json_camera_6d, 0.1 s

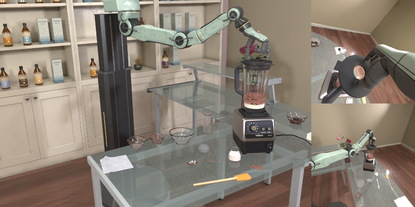R 544 -245 1597, 3 95 30, 92 9 -39, 50, tips 20 9 149, 19 104 150, 8 52 83, -13 48 73. Camera 778, -4 -95 -29
{"arm": {"position": [0.544, -0.245, 1.597], "rotation": [0.400, -0.286, 0.871, 0.916, 0.090, -0.392], "gripper": 0.050, "thumb": [0.020, 0.009, 0.149], "index": [0.019, 0.104, 0.150], "middle": [0.008, 0.052, 0.083], "ring": [-0.013, 0.048, 0.073]}}

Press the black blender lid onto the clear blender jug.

{"arm": {"position": [0.524, -0.268, 1.578], "rotation": [0.413, -0.332, 0.848, 0.907, 0.073, -0.414], "gripper": 0.055, "thumb": [0.020, 0.005, 0.149], "index": [0.019, 0.107, 0.150], "middle": [0.008, 0.052, 0.089], "ring": [-0.013, 0.048, 0.079]}}
